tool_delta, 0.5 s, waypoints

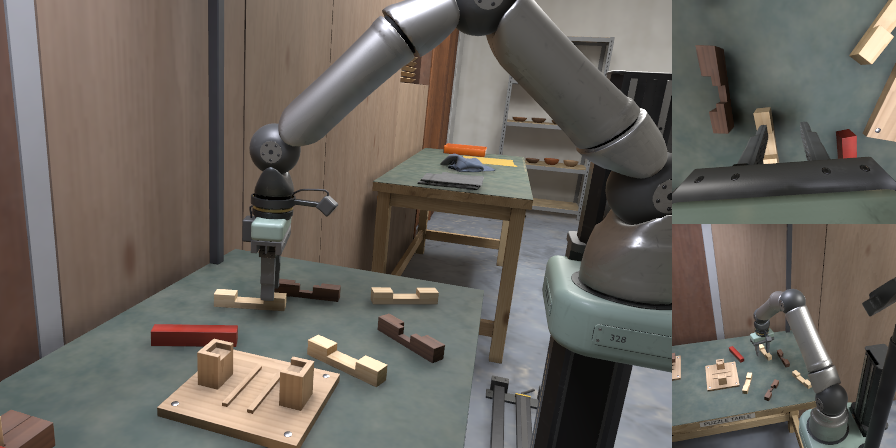R -88 325 788, -1 100 -1, -4 -1 -100, 44. Base. Camera 1227, 2 26 97, 100 -6 0

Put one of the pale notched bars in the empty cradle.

R462470502501500498500 B500500500
